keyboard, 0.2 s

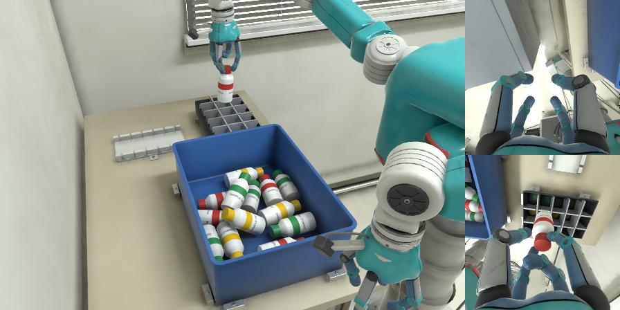R -21 438 1001, 5 100 -1, 34 -1 94, 1, tips 0 -31 123, 19 0 128, 0 -17 79, -18 0 127. L 203 492 319, 2 100 0, -72 1 69, 43, tips 0 28 123, 28 0 123, 0 -28 123, -28 0 123. Base. Camera 693, -1 60 80, 100 1 0

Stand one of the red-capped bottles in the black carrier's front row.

R> d8 f1 w52 e2 j1 x1 L> x1
